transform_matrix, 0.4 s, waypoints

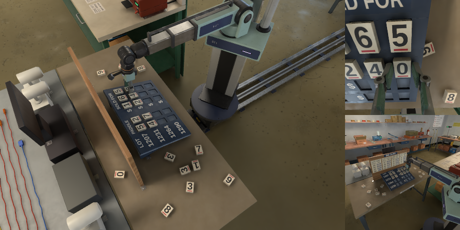R 657 -387 97, 12 -7 -99, -53 -85 -1, 39. Base. Camera 1271 192 1100, -47 -23 -85, -44 90 0
matrix: 0.837 -0.533 0.121 0.657 -0.529 -0.846 -0.070 -0.387 0.140 -0.005 -0.990 0.097; gripper: 0.039
base: 0.000 0.000 0.000

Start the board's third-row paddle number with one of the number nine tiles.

matrix: 0.834 -0.541 0.109 0.646 -0.536 -0.841 -0.067 -0.414 0.128 -0.002 -0.992 0.125; gripper: 0.046
